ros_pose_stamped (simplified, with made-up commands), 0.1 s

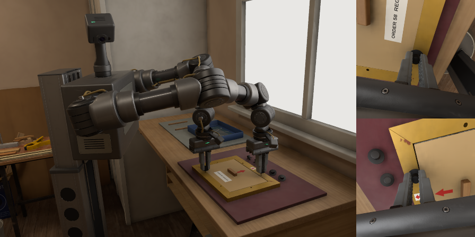R 635 -84 56, 0 0 -100, -91 -42 0, 12. L 425 -49 55, 0 0 -100, -91 -42 0, 12. Base. Camera 394 -1080 556, -6 96 -28, 100 5 -5
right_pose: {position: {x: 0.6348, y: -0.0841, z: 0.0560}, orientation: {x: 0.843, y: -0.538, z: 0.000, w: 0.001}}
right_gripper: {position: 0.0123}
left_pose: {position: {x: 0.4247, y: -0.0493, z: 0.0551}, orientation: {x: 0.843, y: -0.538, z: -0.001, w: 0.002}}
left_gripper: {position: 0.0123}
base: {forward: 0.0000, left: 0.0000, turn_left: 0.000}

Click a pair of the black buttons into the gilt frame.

right_pose: {position: {x: 0.6345, y: -0.0833, z: 0.0468}, orientation: {x: 0.843, y: -0.538, z: 0.000, w: 0.000}}
right_gripper: {position: 0.0000}
left_pose: {position: {x: 0.4248, y: -0.0494, z: 0.0459}, orientation: {x: 0.843, y: -0.538, z: 0.000, w: 0.002}}
left_gripper: {position: 0.0000}
